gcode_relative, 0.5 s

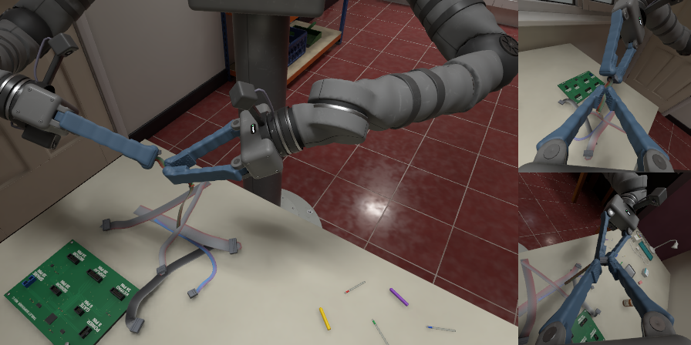R 571 -71 248, -2 89 -46, 63 37 68, 13. L 569 -33 222, 18 -90 -39, -97 -22 8, 0. Camera 913 159 593, -69 -13 -71, -17 98 -1

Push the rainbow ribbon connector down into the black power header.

T1 G91 G1 X-3.0 Y3.2 Z1.3 A0.4 B0.1 C0.3 S8.2
T2 G91 G1 X1.3 Y-1.3 Z-0.1 A0.0 B0.0 C0.0 S12.0
